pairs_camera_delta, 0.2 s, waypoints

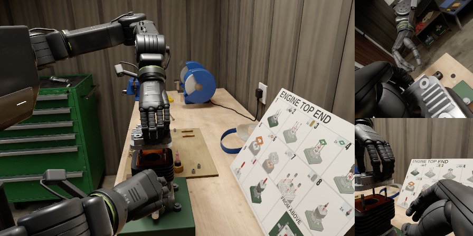R -62 130 476, -2 31 95, 85 -49 18, 11, tips 13 27 105, 18 51 105, 3 51 105, -10 52 102, -23 53 92. L -63 36 579, 3 94 35, -9 -35 93, 52, tips 12 -9 105, 17 -73 106, 3 -74 105, -11 -74 102, -23 -69 92. Base. Camera 462, -4 -94 -35

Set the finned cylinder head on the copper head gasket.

R: position x=-1 y=+0 z=+0 index index_x=+0 index_y=+1 index_z=+0 middle middle_x=+0 middle_y=+0 middle_z=+0 ring ring_x=+0 ring_y=+0 ring_z=+0 little little_x=+0 little_y=+0 little_z=+0 | L: position x=-1 y=+2 z=+1 rotation rx=+0.1 ry=+0.3 rz=+0.0 grip=-15 thumb thumb_x=+0 thumb_y=-31 thumb_z=-8 index index_x=+0 index_y=+16 index_z=-1 middle middle_x=+0 middle_y=+11 middle_z=-1 ring ring_x=+0 ring_y=+5 ring_z=+0 | base forward=+0 left=+0 turn_left=+0.0
